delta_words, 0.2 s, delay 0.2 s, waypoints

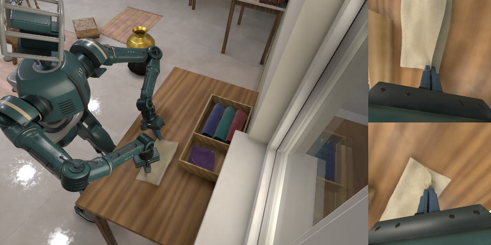R -107 1068 619, 0 100 -1, -91 -1 -42, 2. L -63 1076 814, 35 90 -25, -81 42 41, 2. Base. Camera 1102, 5 76 65, 100 -6 0

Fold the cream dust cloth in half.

R left 10 near 4 tipaway 0 open 42 L left 4 up 3 away 1 tipaway 0 open 34 B500500500
